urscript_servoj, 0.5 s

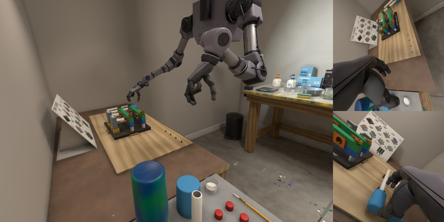R joints -13 42 81 55 -24 -15, 413 -551 108, 16 0 -99, 99 0 16, 63, tips 15 8 125, 24 86 126, 5 86 125, -11 40 66, -27 38 59. L joints 9 20 119 31 -103 -49, 449 343 298, 4 38 -93, -52 80 30, 65, tips 15 -7 125, 24 -86 125, 5 -87 125, -11 -40 66, -27 -37 60. Torso joints 796. Base. Camera 889 787 466, -49 -81 -32, -85 53 -5
servoj([-0.2283, 0.7283, 1.4074, 0.9637, -0.4222, -0.2613]) # right
rq_move(88) # right
set_thumb([0.015, 0.008, 0.125]) # right
set_index([0.024, 0.086, 0.126]) # right
set_middle([0.005, 0.086, 0.125]) # right
set_ring([-0.011, 0.040, 0.066]) # right
set_little([-0.027, 0.038, 0.059]) # right
servoj([0.1494, 0.3526, 2.0709, 0.5406, -1.7948, -0.8580]) # left
rq_move(83) # left
set_thumb([0.015, -0.007, 0.125]) # left
set_index([0.024, -0.086, 0.125]) # left
set_middle([0.005, -0.087, 0.125]) # left
set_ring([-0.011, -0.040, 0.066]) # left
set_little([-0.027, -0.037, 0.060]) # left
set_torso([0.796])
set_base([0.000, 0.000, 0.0000])

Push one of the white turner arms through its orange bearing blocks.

servoj([-0.2090, 0.7128, 1.3795, 0.9822, -0.4218, -0.3016]) # right
set_index([0.024, 0.085, 0.126]) # right
set_ring([-0.011, 0.041, 0.065]) # right
set_thumb([0.015, -0.007, 0.124]) # left
set_index([0.024, -0.086, 0.126]) # left
set_middle([0.005, -0.088, 0.125]) # left
set_ring([-0.011, -0.040, 0.065]) # left
set_base([0.000, 0.000, 0.0001])
